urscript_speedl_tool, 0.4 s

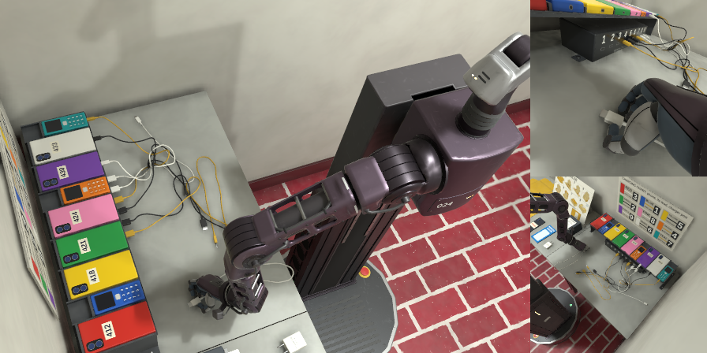R 2 1452 514, -37 90 -21, -57 -4 82, 12, tips 15 22 90, 15 57 92, 5 37 63, -8 34 56, -18 33 49. Base. Camera 1450, 11 84 53, 99 -12 0

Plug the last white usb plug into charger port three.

speedl(in_tool([-0.004, -0.001, 0.000, 0.00, 0.00, 0.00]), a=5)
rq_move(215)
set_thumb([-0.007, -0.001, 0.003])
set_index([0.000, 0.000, 0.000])
set_middle([0.000, 0.000, 0.000])
set_ring([-0.003, 0.000, 0.000])
set_little([0.000, 0.000, 0.000])
set_base([0.000, 0.000, 0.000])
